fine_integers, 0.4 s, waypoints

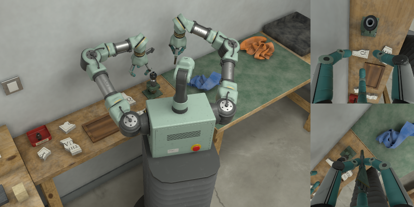R 568 -117 291, 21 1 -98, -74 -65 -16, 7, tips 0 -11 146, 10 6 146, -10 6 146. L 525 104 228, 20 0 -98, -50 -86 -10, 60, tips 0 37 146, 33 -19 146, -33 -19 146. Base. Camera -965 295 1478, 69 -13 -71, -18 -98 0
56803,-11663,29087,-27567,12664,-2833,665,0,-1113,14571,987,571,14587,-992,569,14591,52549,10425,22849,-29657,8132,-2986,5960,0,3733,14597,3294,-1902,14596,-3306,-1879,14638,0,0,0

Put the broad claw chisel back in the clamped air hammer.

56482,-2449,30087,-28217,12953,-970,0,-100,-14,14037,-415,-219,13782,605,-309,13591,47895,20953,24349,-28575,7828,-6307,5997,0,3832,14697,3294,-1902,14696,-3321,-1899,14637,-2,13,0
